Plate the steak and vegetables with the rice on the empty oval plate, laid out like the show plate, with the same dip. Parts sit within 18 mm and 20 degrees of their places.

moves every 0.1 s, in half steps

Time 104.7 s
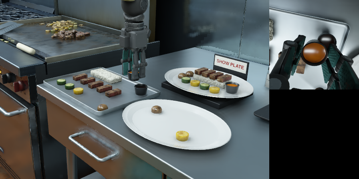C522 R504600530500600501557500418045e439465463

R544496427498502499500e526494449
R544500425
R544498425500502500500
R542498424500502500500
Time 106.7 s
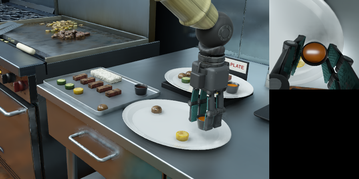C522 R549605451500600500551500414045e457478415

hold
hold
hold
hold
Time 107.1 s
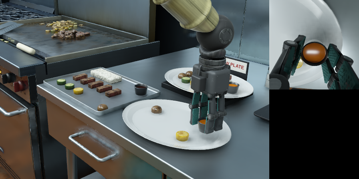C522 R549606450500600500551500414045e457478415

R499510502
R497522503
R495524503
R498518501
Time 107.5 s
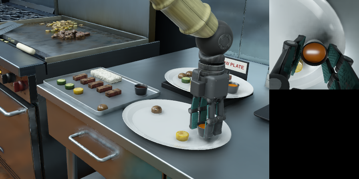C522 R549609451500600500551500414045e458481416

R498512499
R498504501500500500507
hold
hold
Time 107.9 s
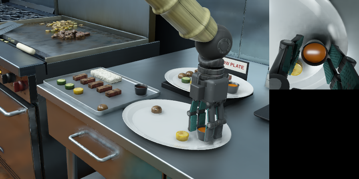C522 R549611451500600500551500414052e458483416

hold
hold
hold
R500480500
R497462505500502500512
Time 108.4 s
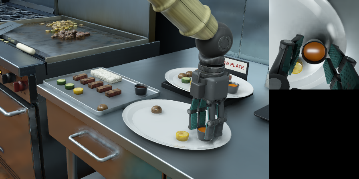C522 R549609451500600500550500414052e458482416

R481460524500508500500
R465470547500514500500
R455480571500520500500
R445490585500522500500
